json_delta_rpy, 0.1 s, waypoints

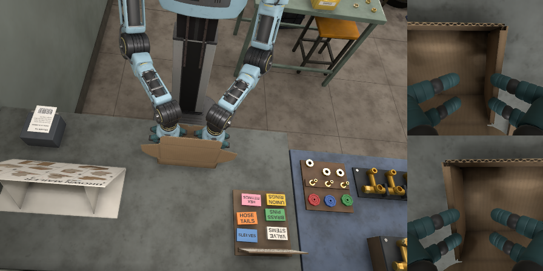R 475 -73 68, -1 -1 -100, 0 100 -1, 36, tips 19 -26 111, 19 26 111, -19 27 111, -19 -26 110. L 475 94 68, 0 1 -100, 0 100 1, 35, tips 19 25 110, 19 -26 110, -19 -26 111, -19 25 110. Base. Camera 946 -26 1062, -45 8 -89, -5 99 12

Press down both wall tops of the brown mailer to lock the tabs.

{"right": {"position": {"x": 0.7, "y": -6.1, "z": 28.0}, "rotation": {"roll": 0.5, "pitch": -0.1, "yaw": 0.1}, "grip": 0.34, "thumb": {"thumb_x": 0.0, "thumb_y": -3.0, "thumb_z": 2.0}, "index": {"index_x": 0.0, "index_y": 0.4, "index_z": 0.5}, "middle": {"middle_x": 0.0, "middle_y": 0.5, "middle_z": 0.4}, "ring": {"ring_x": 0.0, "ring_y": -2.0, "ring_z": 1.6}}, "left": {"position": {"x": 0.8, "y": 6.2, "z": 27.9}, "rotation": {"roll": -0.4, "pitch": 0.0, "yaw": 0.1}, "grip": 0.33, "thumb": {"thumb_x": 0.0, "thumb_y": 3.4, "thumb_z": 2.1}, "index": {"index_x": 0.0, "index_y": 0.1, "index_z": -0.1}, "middle": {"middle_x": 0.0, "middle_y": 0.1, "middle_z": -0.1}, "ring": {"ring_x": 0.0, "ring_y": 3.4, "ring_z": 2.2}}, "base": {"forward": -0.1, "left": 0.1, "turn_left": 0.0}}
